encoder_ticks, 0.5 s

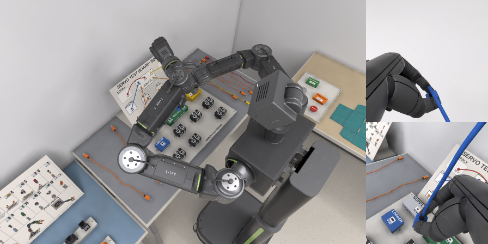R joints 82 40 -82 112 70 -58 60, 496 -9 1075, -19 32 -93, 92 40 -5, 3, tips 13 26 104, 14 46 106, 6 38 53, -9 35 47, -18 35 43. L joints 98 31 -63 115 26 -71 80, 553 11 1422, 74 -42 -52, -58 -1 -82, 2, tips 13 -28 105, 13 -48 106, 5 -38 53, -9 -36 47, -18 -35 43. Torso joints 790. Base. Camera -26 518 2067, 38 -40 -84, -75 -67 -2
2983,2507,1110,3326,2847,1393,2727,3,13,26,104,14,46,106,6,38,53,-9,35,47,-18,35,43,3167,2406,1333,3362,2339,1240,2953,2,13,-28,105,13,-48,106,5,-38,53,-9,-36,47,-18,-35,43,790,0,0,2048

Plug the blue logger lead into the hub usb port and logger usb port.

2983,2504,1110,3325,2845,1392,2729,0,15,46,97,17,27,97,6,37,53,-9,36,47,-18,35,42,3167,2409,1334,3364,2340,1241,2953,0,15,-48,97,17,-28,97,5,-38,53,-9,-36,47,-18,-35,43,790,0,-1,2048
